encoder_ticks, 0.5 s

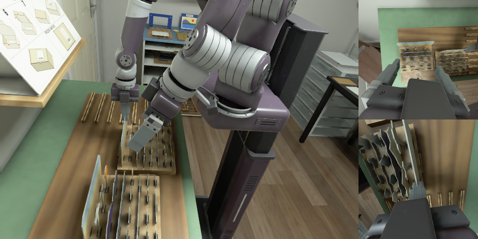R joints -27 29 41 94 21 14 -83, 367 -12 136, -1 9 -100, 100 0 -1, 1. L joints 47 -13 28 134 54 29 -109, 302 318 342, 44 -11 -89, -24 -97 0, 94. Torso joints 849. Base. Camera 304 736 675, -15 -80 -58, -99 9 13
1744,2381,2519,3115,2283,2211,1100,1,2583,1895,2363,3569,2668,2381,809,94,849,0,0,2048

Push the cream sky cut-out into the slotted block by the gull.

1743,2384,2521,3113,2286,2208,1103,16,2584,1894,2362,3570,2667,2382,810,94,849,0,0,2048
